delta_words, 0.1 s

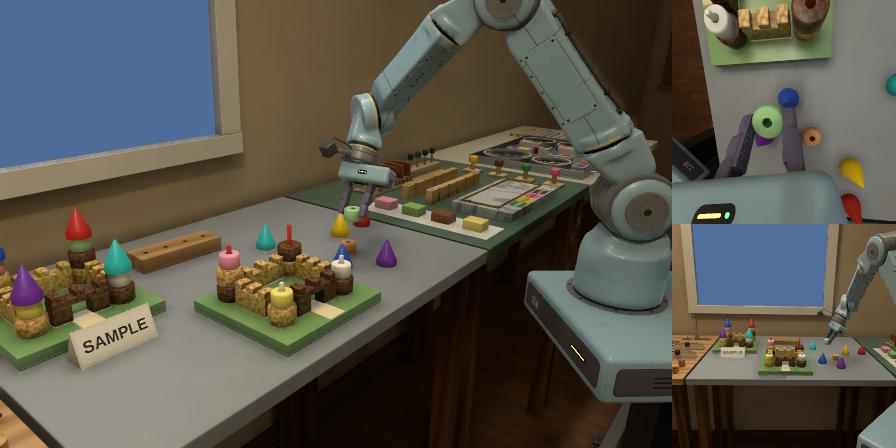R 23 318 1016, -26 86 -43, -86 0 51, 32. Camera 439, 0 33 95, 100 -1 0

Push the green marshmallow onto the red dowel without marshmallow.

R left 44 up 19 near 25 tipaway 1 cw 1 close 1
